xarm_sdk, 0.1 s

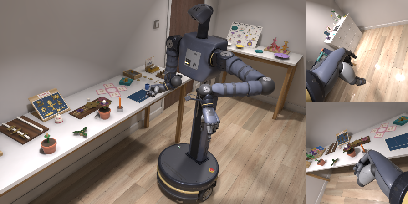R 420 -90 193, 87 10 -49, 4 -99 -13, 0, tips 21 44 81, 17 48 125, 7 44 75, -10 40 66, -22 39 59. L 466 455 230, 2 2 -100, -45 -89 -3, 54, tips 15 0 124, 15 -94 125, 6 -43 74, -10 -40 66, -22 -39 59. Base. Camera 1381 1094 1005, -57 -66 -49, -77 63 4
right.set_servo_cartesian([419.9, -89.9, 193.5, -165.3, -59.8, -10.2])
right.set_gripper_position(0)
right.move_thumb(21.5, 43.7, 80.8)
right.move_index(17.5, 48.3, 124.7)
right.move_middle(6.6, 44.0, 74.7)
right.move_ring(-10.4, 40.2, 66.2)
right.move_little(-22.4, 38.6, 59.4)
left.set_servo_cartesian([466.1, 454.7, 229.6, -178.4, -0.2, -26.9])
left.set_gripper_position(478)
left.move_thumb(14.8, 0.3, 124.2)
left.move_index(15.0, -93.8, 125.4)
left.move_middle(6.5, -43.4, 74.3)
left.move_ring(-10.1, -40.1, 66.2)
left.move_little(-21.5, -39.2, 59.5)
base.move(0.0, 0.0, 0.0)

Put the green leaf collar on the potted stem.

right.set_servo_cartesian([423.7, -90.0, 191.7, -165.4, -59.5, -10.1])
right.move_thumb(21.9, 44.3, 81.1)
right.move_index(17.4, 48.3, 125.0)
right.move_middle(6.2, 43.6, 74.8)
right.move_ring(-10.1, 39.9, 66.6)
right.move_little(-22.3, 38.6, 59.3)
left.set_servo_cartesian([470.4, 454.9, 227.4, -178.5, 0.1, -26.9])
left.set_gripper_position(484)
left.move_thumb(14.8, 0.6, 124.2)
left.move_index(15.1, -93.6, 125.4)
left.move_middle(6.5, -43.4, 74.4)
left.move_ring(-10.1, -40.1, 65.8)
left.move_little(-20.8, -38.8, 59.6)
base.move(33.6, 0.0, 0.0)
